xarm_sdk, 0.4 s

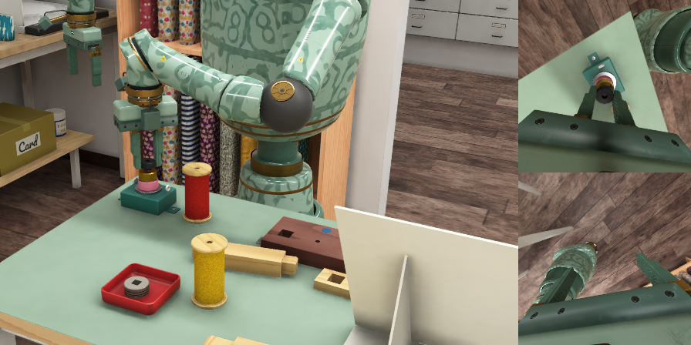R 294 -383 940, 0 0 -100, 0 -100 0, 110. L 395 72 895, 0 0 -100, -97 25 0, 29. Base. Camera 1044 1181 1432, -59 -70 -40, -77 63 3
right.set_servo_cartesian([294.4, -382.8, 939.6, -179.9, 0.0, 0.0])
right.set_gripper_position(850)
left.set_servo_cartesian([394.9, 71.5, 894.7, 179.9, 0.0, -104.8])
left.set_gripper_position(226)
base.move(0.0, 0.0, 0.0)

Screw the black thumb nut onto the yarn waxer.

right.set_servo_cartesian([295.0, -382.6, 939.4, -180.0, 0.0, 0.0])
left.set_servo_cartesian([396.3, 72.3, 893.3, 179.9, 0.0, -157.2])
left.set_gripper_position(150)
base.move(0.2, -0.1, 0.0)
